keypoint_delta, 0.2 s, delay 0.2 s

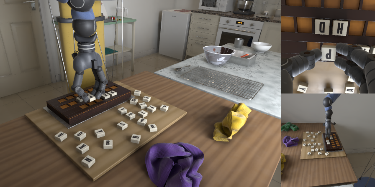R -180 392 727, 1 100 -1, 68 0 74, 24, tips 0 -23 177, 15 23 178, -15 23 178. Base. Camera 475, 2 46 89, 100 -4 0

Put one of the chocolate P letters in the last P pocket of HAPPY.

R502508502510499511490499488t500505499i500495499m500496499
